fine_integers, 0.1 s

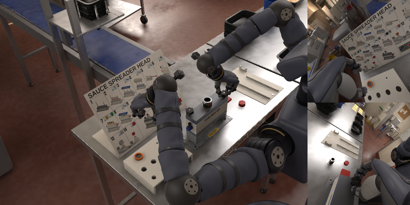R 375 -21 166, 0 0 -100, -32 -95 0, 24, tips 16 25 124, 24 64 126, 7 64 126, -10 43 56, -22 42 51. L 462 339 248, 0 0 -100, -100 -8 0, 44, tips 15 -17 124, 24 -76 125, 6 -76 125, -10 -40 66, -22 -39 59. Base. Camera -195 908 1070, 55 -51 -66, -73 -68 -9
37525,-2122,16640,30992,-5023,28,2428,1643,2488,12447,2435,6428,12560,699,6403,12557,-992,4302,5613,-2208,4179,5117,46176,33900,24813,23093,-21293,-25,4417,1516,-1689,12414,2387,-7593,12531,615,-7619,12488,-996,-4031,6608,-2164,-3915,5934,0,0,0

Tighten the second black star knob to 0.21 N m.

37483,-1996,16659,31018,-4928,5,1169,1642,2385,12447,2440,6543,12568,675,6509,12557,-1002,4325,5606,-2175,4184,5119,46163,33973,24801,23092,-21291,-15,4456,1502,-1702,12414,2385,-7630,12526,589,-7629,12489,-999,-4037,6614,-2144,-3911,5940,14,-6,3
